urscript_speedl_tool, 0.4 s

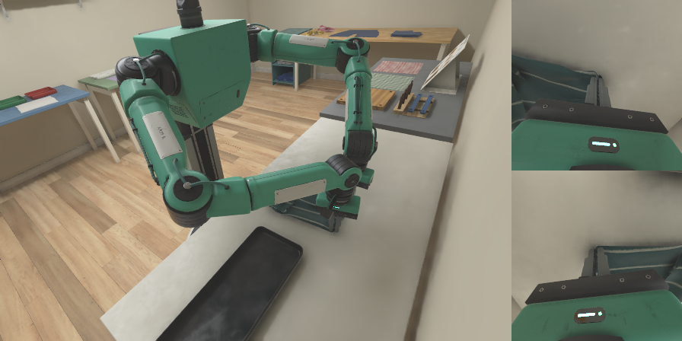R 178 603 493, 0 100 0, -92 0 39, 5. L 257 602 616, -1 100 -1, 80 0 -60, 2. Base. Camera 618, -6 60 80, 100 10 0

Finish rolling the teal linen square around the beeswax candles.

speedl(in_tool([-0.016, 0.055, -0.154, 0.00, 0.00, 0.00]), a=5) # right
rq_move(245) # right
speedl(in_tool([-0.002, -0.056, -0.160, 0.00, 0.00, 0.00]), a=5) # left
rq_move(248) # left
set_base([0.000, 0.000, 0.000])
